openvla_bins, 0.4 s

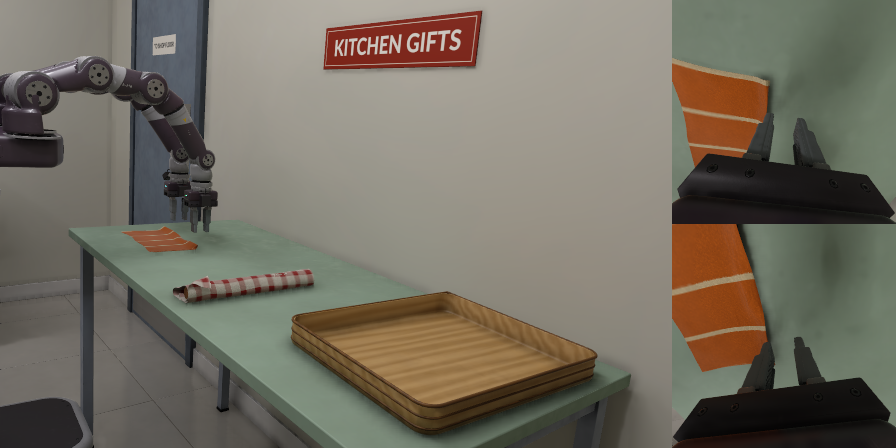R -439 13 1826, -7 98 19, 82 -5 57, 30. L -553 -27 1987, -8 98 19, 82 -5 56, 30. Base. Camera 444, 8 -98 -18

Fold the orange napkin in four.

113 126 136 131 96 122 81 112 119 142 129 94 122 97 128 128 128
